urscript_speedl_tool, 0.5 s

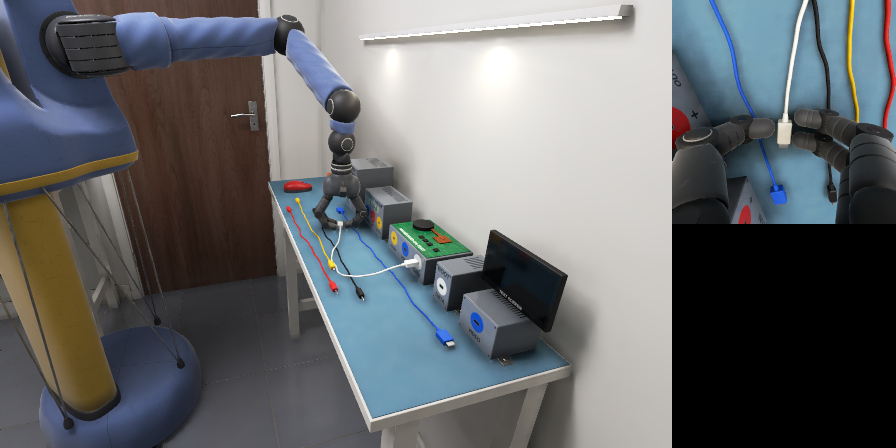R 16 489 1039, 0 100 0, -100 0 0, 21, tips 0 -22 158, 15 21 160, -15 21 160. Base. Camera 491, 0 42 91, 100 0 0

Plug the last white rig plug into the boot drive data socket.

speedl(in_tool([0.001, 0.001, 0.001, 0.00, 0.00, 0.00]), a=5)
rq_move(241)
set_thumb([0.000, 0.006, 0.000])
set_index([0.000, -0.014, 0.000])
set_middle([0.000, -0.013, 0.000])
set_base([0.000, 0.000, 0.000])
